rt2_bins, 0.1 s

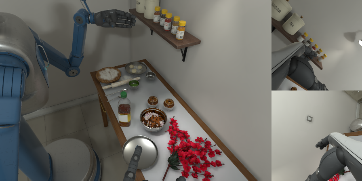R 457 -680 433, 83 55 10, 54 -75 -37, 133, tips 21 -11 176, 34 141 179, 9 145 178, -14 57 95, -30 55 85. L 648 80 584, 35 -94 -5, -94 -35 1, 135, tips 21 12 176, 30 -144 178, 6 -145 178, -18 -146 173, -40 -144 147. Camera 297 -862 958, 31 67 -67, 91 -41 0

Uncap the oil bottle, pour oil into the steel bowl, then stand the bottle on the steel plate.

0 134 138 125 118 129 134 35 128 131 128 128 126 128 128 126 128 128 128 128 128 128 128 130 125 121 131 129 128 36 128 125 128 128 131 128 128 130 128 128 130 128 128 129 129
